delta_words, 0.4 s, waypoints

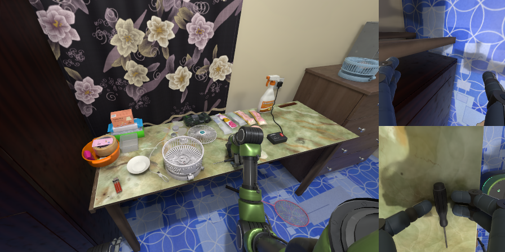R 215 633 543, -1 100 0, 25 0 -97, 27, tips 0 -23 129, 12 21 131, -12 21 130. L -318 915 214, -14 87 48, 23 50 -83, 126, tips 0 75 145, 12 -74 147, -12 -74 147. Camera 1354, 0 61 80, 100 0 0

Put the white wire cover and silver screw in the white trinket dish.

R up 40 open 1t500500501i500501500m500500500 L right 0
